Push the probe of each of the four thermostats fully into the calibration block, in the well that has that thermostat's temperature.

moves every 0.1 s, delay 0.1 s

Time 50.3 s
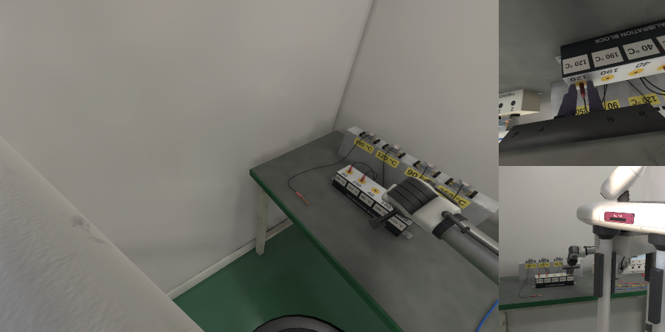C544 R613627331557575534447501585024e597573223

hold
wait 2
R496491496
R492483493498498501500e497485494
R486479494493494502500
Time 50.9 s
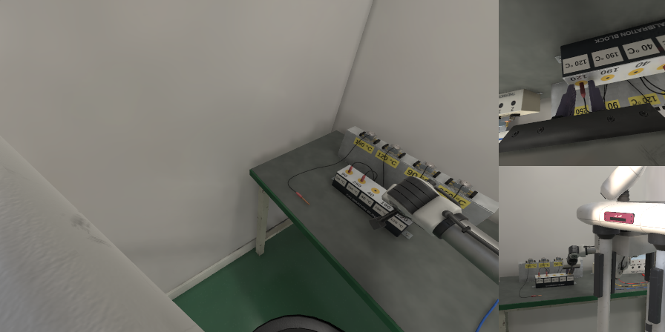C544 R612626330556575534447501585024e597573222

R481481499488490503500
R477485504485488503500
R476488506484488503500
R475491508484488503500
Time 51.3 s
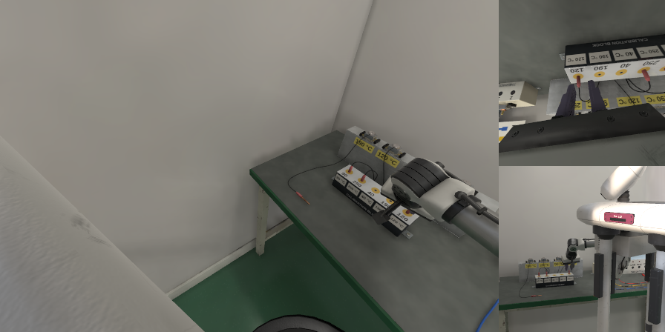C544 R605617329550582529438511577024e596563224

R474492509484488503500
R474494510484488503500e498483532
R474495510484488503500e497484533
R475497510484489503500e496487534
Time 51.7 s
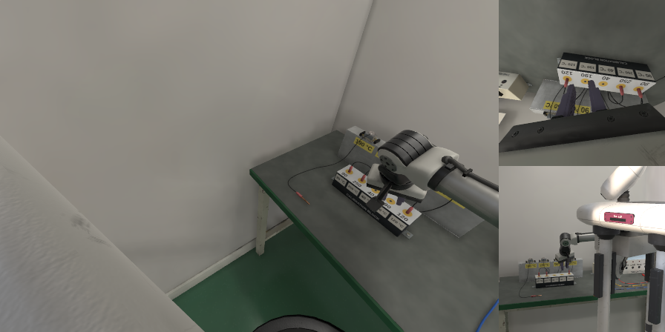C544 R595614333542589518425523562024e595556236

R475498511484489504500
R475499512484488504500
R475500512485488503500
R475501512485488503500
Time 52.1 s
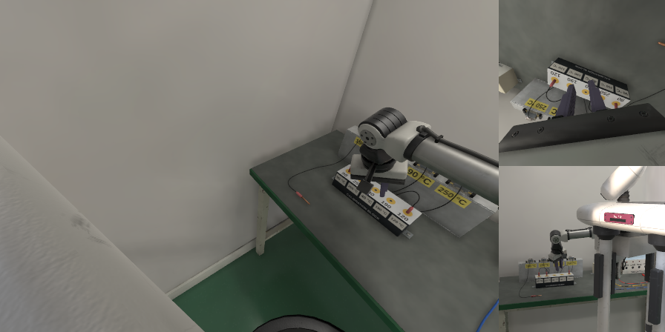C544 R584612338535594503415531542024e594552250

R475502512485488503500
R476504513484488503500
R476505513484488503500e487501541
R476506513484488503500e486502539
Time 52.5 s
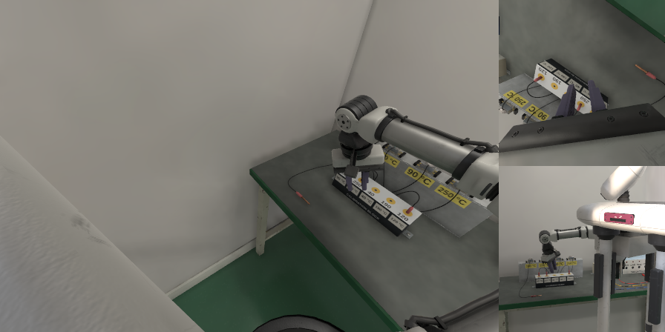C544 R574613343532594489408533520024e591552266

R476507513485488503500e485505538
R477509513485488503500e484508538
R477510513484488504500e482508537
R477512512484488503500e477501537
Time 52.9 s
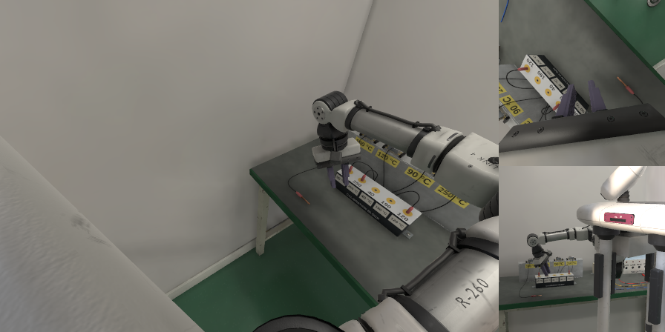C544 R565615348530591474405531497024e584554282

R478512513485488503500e474498536
R479512513485488503500e471496535
R479514512484488503500e470501534
R480516512484488503500e468503533
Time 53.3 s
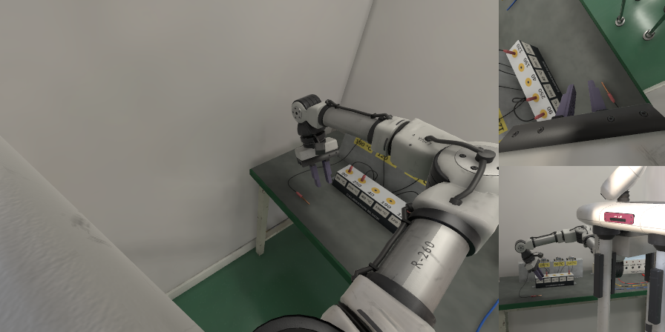C544 R556620354532586459406523475024e574554297

R481517512485488503500e468507532
R482518511485488503500e467508530
R483520510485488503500e468514528
R488519508487489503500e474517523
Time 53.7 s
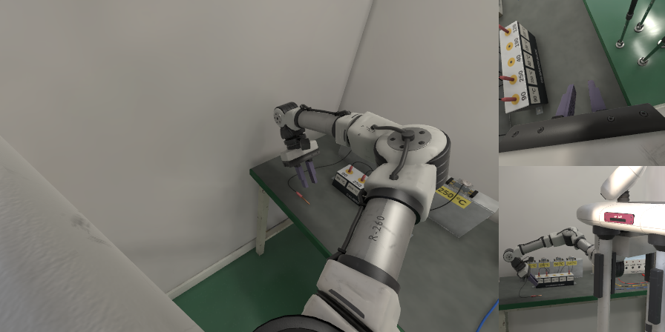C544 R548627358536577446411511456024e561557310

R492517506490492502500e479513516
R495514504495495501500e485507511
R495511503498498500500e488502507
R497508501
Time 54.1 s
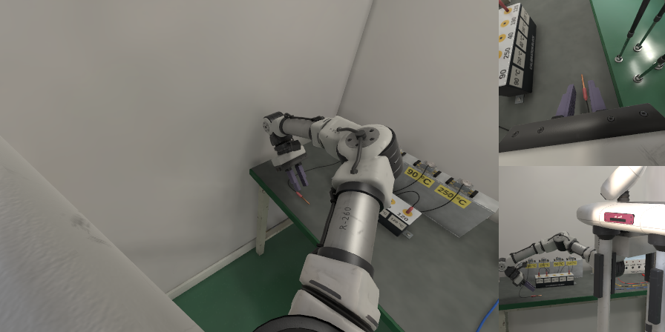C544 R544633361540569440417500445024e552562318

hold
R500501500
hold
hold
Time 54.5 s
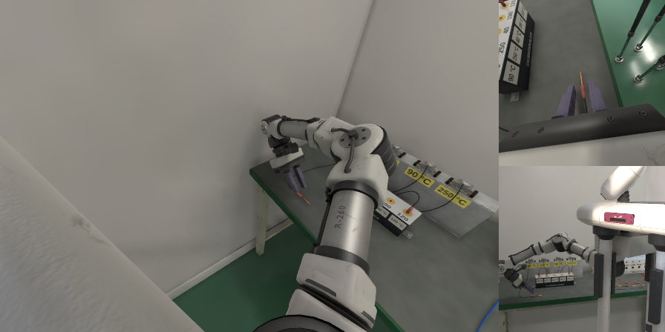C544 R543635362540569440417500445024e550562319

hold
R501507500500501500500
R503514500500502500500
R503517500
R502514501500501500500
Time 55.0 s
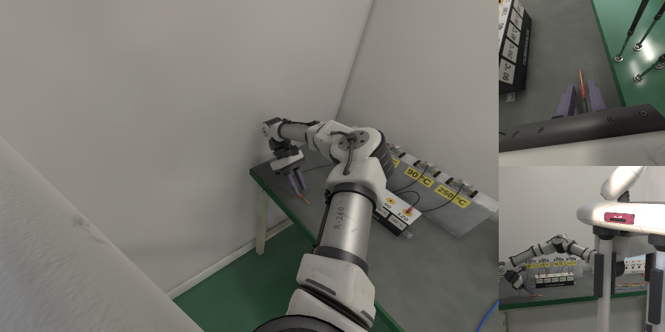C544 R544639362539569439416500446024e550564319

R500510501
R499507500
R500504500
hold
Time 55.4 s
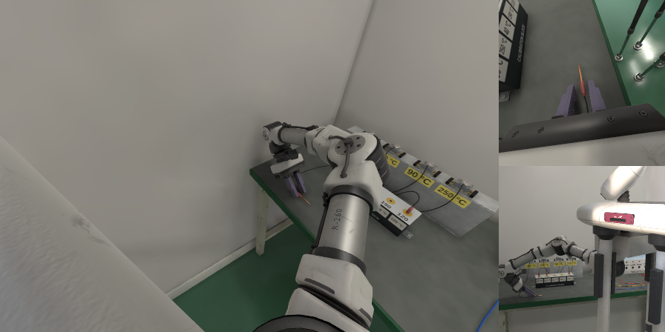C544 R544642362539569439416500446024e550567320

hold
R500503500500500501476
hold
hold
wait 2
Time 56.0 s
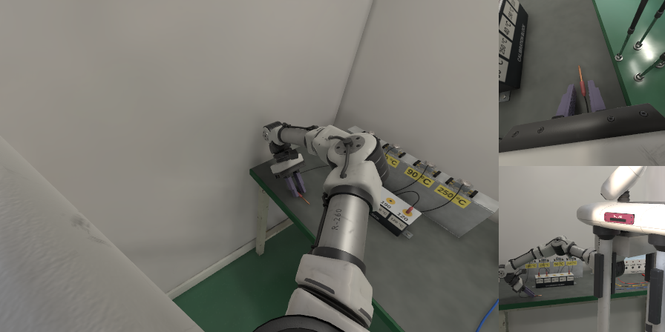C544 R544642362539569439415501447017e550568320

hold
hold
hold
R501493499502501500500
R503482499505503499500e507481493
